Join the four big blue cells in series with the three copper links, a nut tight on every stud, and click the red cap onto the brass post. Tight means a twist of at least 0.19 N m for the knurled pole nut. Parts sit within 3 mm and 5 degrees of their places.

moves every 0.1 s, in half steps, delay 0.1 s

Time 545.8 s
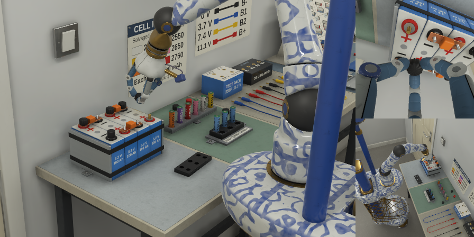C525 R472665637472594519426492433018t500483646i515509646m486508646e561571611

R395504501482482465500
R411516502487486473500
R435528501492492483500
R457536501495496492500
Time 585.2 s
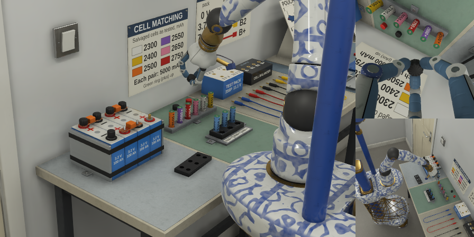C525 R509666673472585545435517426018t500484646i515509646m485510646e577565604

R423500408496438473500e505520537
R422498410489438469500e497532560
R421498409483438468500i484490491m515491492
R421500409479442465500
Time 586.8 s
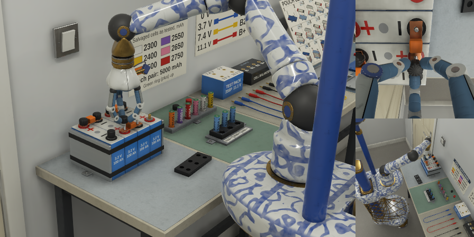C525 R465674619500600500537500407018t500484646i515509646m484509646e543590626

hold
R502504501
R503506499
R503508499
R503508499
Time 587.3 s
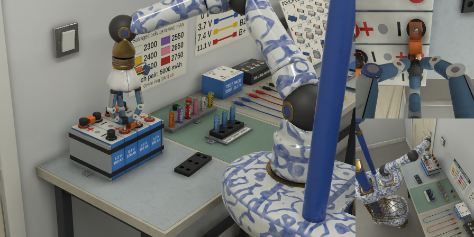C525 R465675619500600500537500407018t500484646i515509646m484509646e544590626

R501510498
R500510500
R500510500
R500510500
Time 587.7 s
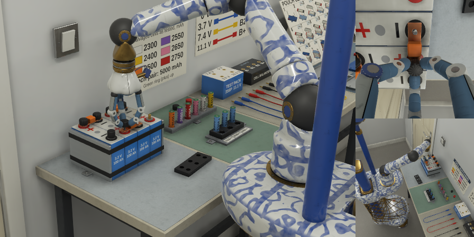C525 R466677619500600500537500407018t500484646i515509646m484509646e543590626

R500510500
R500508500
R500506500
hold
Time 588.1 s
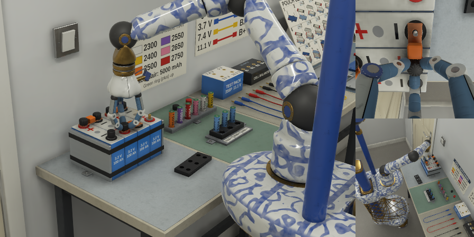C525 R466679619500600500537500407018t500484646i515509646m484509646e543591627

hold
R500500500
hold
hold
hold
R500500500
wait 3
Rt500511494m515493492
Rt500506498i493495497m507496497
Rt500499500i500500501m500500501
Ri501500500m499500500
Rt500499500i501501500m499501500
Rt500498499i502501499m498501499
hold
Rt500498500
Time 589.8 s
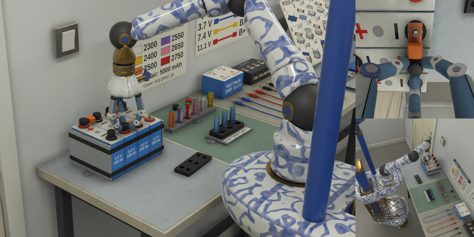C525 R466679619500600500537500407025t500481646i517510646m481510646e543591627

Rt500498500i501501500
R500488500i501501500
R502472501t500499501i500500501m499501501
R503470499t500505501i495497500m504498501
R501482498t500510500i491494500m509495500
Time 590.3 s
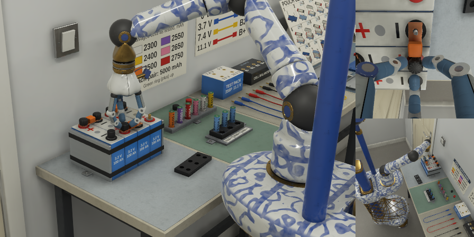C525 R466675619500600500537500407027t500479647i518511647m480511646e544589626

R500494500501476498500t500505500i495497500m510495500
R500498500501440498500t500505500i495497500m505497500
R501500498500418500500t500501500i498499499m502499499
R500500500500410500500t500506497i493496496m505497496e505526525
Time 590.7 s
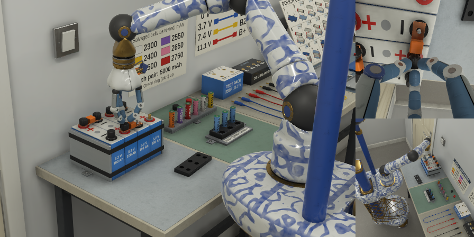C525 R466674619500600500562500422009t500487647i511506647m489506647e544591627

R500500500500408500500t500501500i499499500m501500500
R500500500500410500500t500504498i495497498m505497498
R501500498500434500500t500507497i491495495m509495495
R500500500500470500500t500510495i487493492m513492492
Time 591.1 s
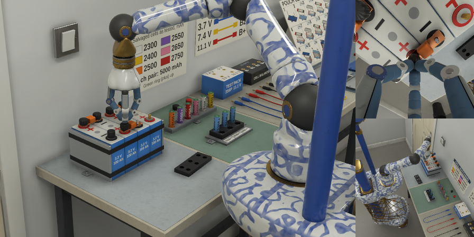C525 R466674619500600500597500476001t500491645i507504645m493504645e545596632

Rt500505498i493496496m507496496
Rt500497502i503502502m497502502
hold
R500506500
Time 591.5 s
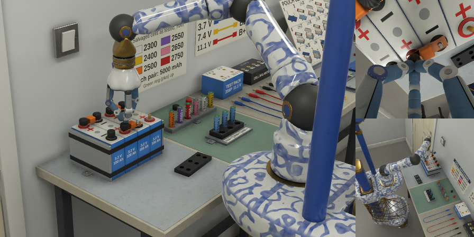C525 R466674619500600500599500483002t500490646i508504646m492504645e545596632

R499518497m499501501
R499518497500528500500
R501512498500572500500i501500501e496490491
R500512500500600500500t500499501
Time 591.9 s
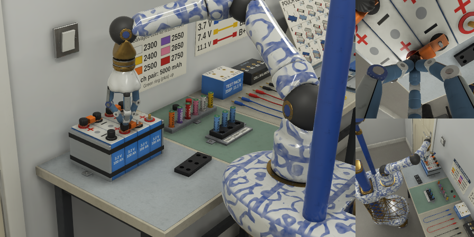C525 R466675619499600500591501459003t500490646i509505646m492505646e544595631

R500512500498610499500i501501501
R500512500498612499500m499501501
R500512500498612499500t500498501m498501501
R500512500498610499500e493480477
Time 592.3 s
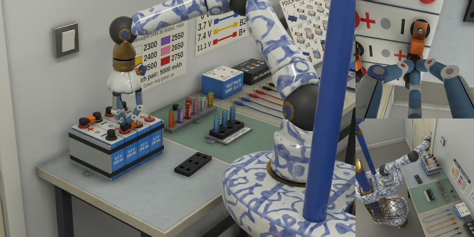C525 R466675619500600500543500410003t500490646i509505646m492505646e543591627

R500512500498610499500i502501502m498501502e492482479
R500512500500612500500e490482475
R500512500500612500500t500497502
R500512500498612499500i502502502m497501502
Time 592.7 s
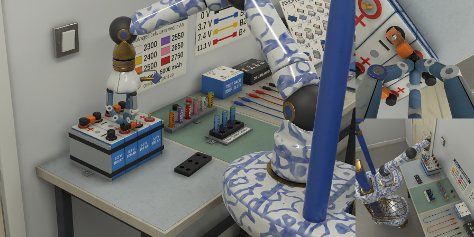C525 R466675619499600501463500407003t500490646i509504646m492505646e542585621

R500512500498612499500
R500512500498612499500i503502502
R500512500500610500500t500497502m496501502
R500512500500610500500i503503502e491488477
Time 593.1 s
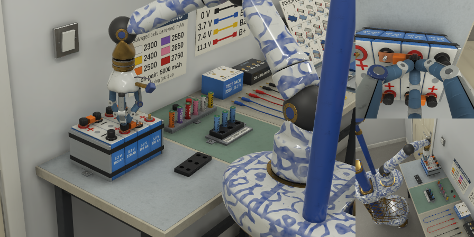C525 R466675619500600500403500474003t500490646i508505646m492505646e539580612

R500512500500612500500t500496502
R500512500497612501500m496501502
R500512500497612501500i504503502
R500512500500612500500t500495502m495501502
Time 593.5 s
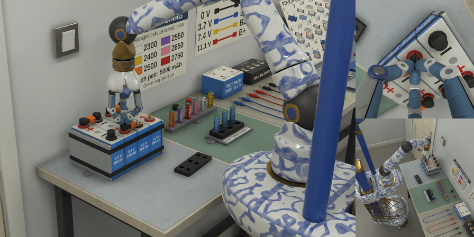C525 R466675619500600500410500544003t500490646i508505646m492505646e538578608

R500512500500610500500
R500512500500610500500
R500512500498612499500m495502502e489498481
R501512498500612500500m494502502e490498482
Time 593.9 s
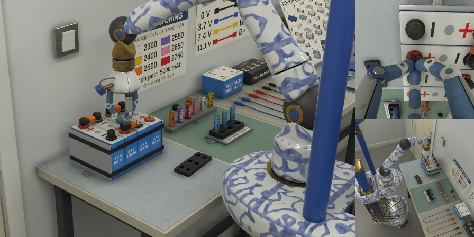C525 R466675619500600500471500596003t500490646i509505646m492505646e536576602

R501512498500612500500t500494502
R500512500500612500500t500494503i505503503
R500512500498612499500
R501512498498610499500t500494503i505504503m494502503
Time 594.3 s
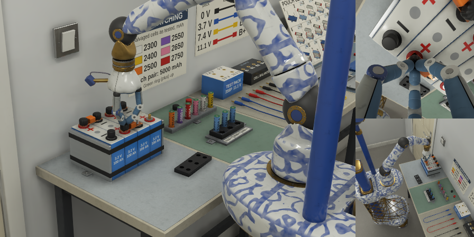C525 R466675619499600500559500580004t500490646i509505646m491505646e533575596

R501512498500610500500
R499512497501584498500
R498512499499540497500t500493503
R500512500
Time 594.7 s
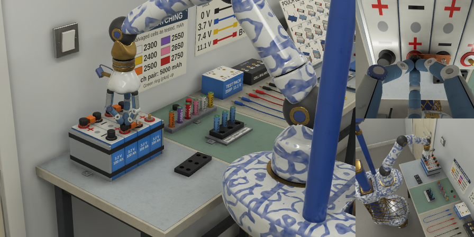C525 R466675619500600500593500536005t500490646i509505646m491506646e532574592

hold
R500512500500500500500
R500504500i505505503m495502503
R500494500t500493503
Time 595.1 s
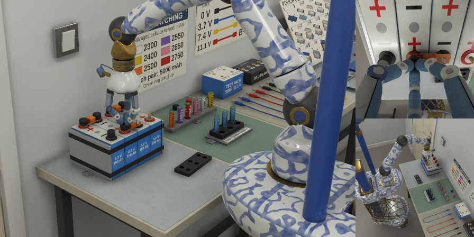C525 R466675619500600500594500535007t500488647i510506647m490505647e532574592

R500492500500472500500t500496502
R501494498500428500500t500504499i501500501m499500501
R500496500500400500500t500505497i497497498m503499498e512502526
R500498500500392500500t500504498m504498498
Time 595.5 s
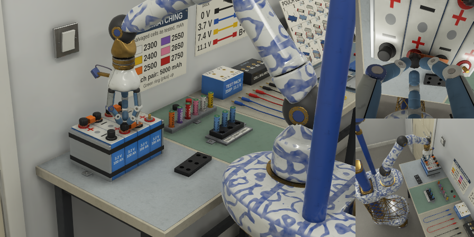C525 R466674619500600500576500565014t500486648i513509649m486507649e533574593

R500500500500390500500t500502499i497497498
R500500500500390500500
R500500500500390500500m501500499
R500500500500390500500
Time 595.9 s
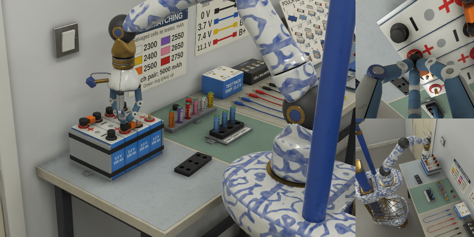C525 R466674619500600500504500600006t500489647i510506647m490505647e535574598

R500500500500392500500e509508530
R500500500500392500500
R502500501500390500500
R500500500500390500500
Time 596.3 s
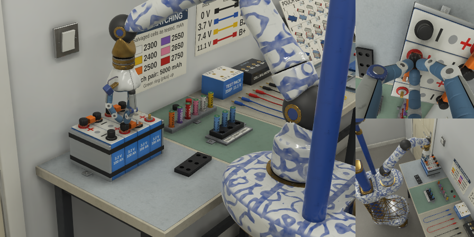C525 R466674619500600500430500571006t500489647i510505647m490505646e537576603

R500500500501390498500
R500502500501390498500e508516531
R500500500500390500500
R500500500500392500500
